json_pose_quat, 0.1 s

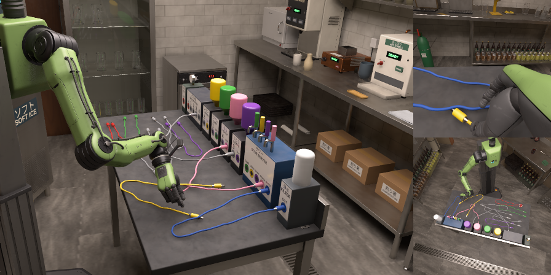R 248 -522 61, 25 -41 -88, -83 -55 2, 14, tips 15 26 124, 16 67 125, 6 44 74, -10 40 65. Base. Camera -654 -1250 845, 74 52 -42, 59 -81 4
{"arm": {"position": [0.248, -0.522, 0.061], "rotation": [0.127, 0.855, -0.456, 0.213], "gripper": 0.014, "thumb": [0.015, 0.026, 0.124], "index": [0.016, 0.067, 0.125], "middle": [0.006, 0.044, 0.074], "ring": [-0.010, 0.040, 0.065]}, "base": [0.000, 0.000, 0.000]}

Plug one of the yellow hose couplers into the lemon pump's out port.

{"arm": {"position": [0.249, -0.523, 0.043], "rotation": [0.114, 0.858, -0.455, 0.207], "thumb": [0.015, 0.024, 0.124], "index": [0.016, 0.068, 0.125], "middle": [0.007, 0.044, 0.075], "ring": [-0.010, 0.040, 0.066]}}
